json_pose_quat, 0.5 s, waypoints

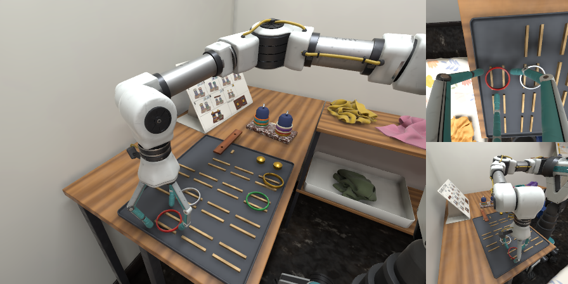R 535 161 29, 0 -1 -100, -53 -85 0, 73, tips 0 -43 199, 37 21 200, -37 21 199. Camera 270 390 485, 42 -71 -56, -85 -52 1
{"arm": {"position": [0.535, 0.161, 0.029], "rotation": [0.002, 0.961, -0.278, 0.001], "gripper": 0.073, "thumb": [0.000, -0.043, 0.199], "index": [0.037, 0.021, 0.200], "middle": [-0.037, 0.021, 0.199]}}

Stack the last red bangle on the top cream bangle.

{"arm": {"position": [0.535, 0.162, 0.018], "rotation": [0.002, 0.961, -0.278, 0.002], "gripper": 0.045, "thumb": [0.000, -0.027, 0.197], "index": [0.018, 0.011, 0.197], "middle": [-0.019, 0.011, 0.197]}}
